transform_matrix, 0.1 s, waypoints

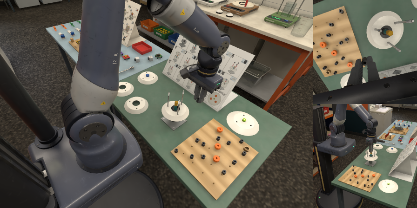R 443 -78 190, 0 -1 -100, 1 100 -1, 13. Base. Camera 11 -330 644, 45 52 -72, 77 -64 2
matrix: -1.000 0.009 -0.004 0.443 0.009 1.000 -0.005 -0.078 0.004 -0.005 -1.000 0.190; gripper: 0.013
base: 0.000 0.000 0.000

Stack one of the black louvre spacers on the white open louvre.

matrix: -1.000 0.009 -0.006 0.443 0.009 1.000 -0.001 -0.053 0.006 -0.001 -1.000 0.203; gripper: 0.009
